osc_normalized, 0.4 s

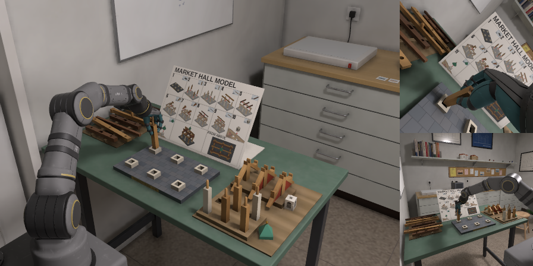R 624 236 108, 4 0 -100, 100 4 4, 14, tips 12 27 105, 18 53 105, 4 53 105. Base. Camera -295 -701 803, 69 54 -48, 62 -79 0

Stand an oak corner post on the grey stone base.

[0.000, 0.000, 0.007, 0.000, 0.000, 0.000, 1.00, 0.000, 0.000, 0.000, 0.000, 0.000, 0.000, 0.000, 0.000, 0.000, 0.000, 0.000, 0.000]
